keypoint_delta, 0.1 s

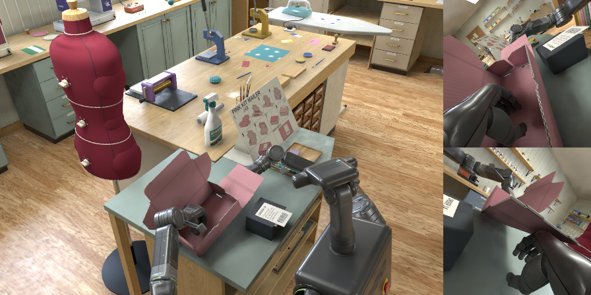R 45 1046 1151, -41 86 -30, -78 -50 -37, 34, tips 15 22 124, 21 72 126, 4 71 125, -13 72 122, -27 75 109. L -99 1021 949, 13 97 18, -40 22 -89, 26, tips 15 -27 124, 21 -68 125, 4 -68 125, -13 -68 122, -28 -70 109. Base. Camera 1920, -1 58 82, 100 2 0

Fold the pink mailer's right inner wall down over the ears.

R510501490492497501499501506t500500500i500500500m500499500l500500500 L510515509489502488495504496t500500500m500500500r500500500l500500500 B500500500
